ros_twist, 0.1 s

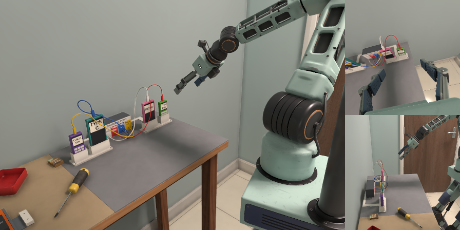R 465 -294 210, 66 -18 -73, -26 -97 0, 113. Camera -30 671 574, 47 -78 -41, -87 -49 -4

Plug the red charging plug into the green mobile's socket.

twist: {linear: {x: 0.000, y: 0.000, z: 0.000}, angular: {x: 0.00, y: 0.00, z: 0.00}}
gripper: {position: 0.138}
